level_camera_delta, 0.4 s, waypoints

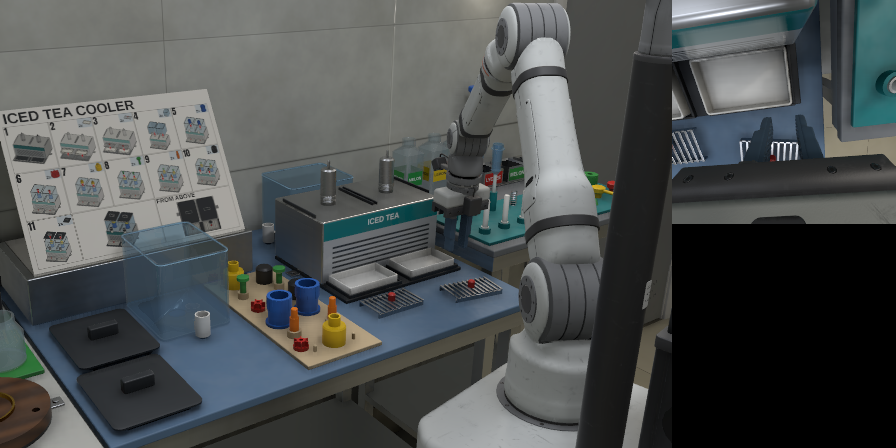R 260 620 1551, -3 100 5, 84 0 54, 26. Camera 691, 1 35 94, 100 -2 0

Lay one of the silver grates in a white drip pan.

R521497419512513508500
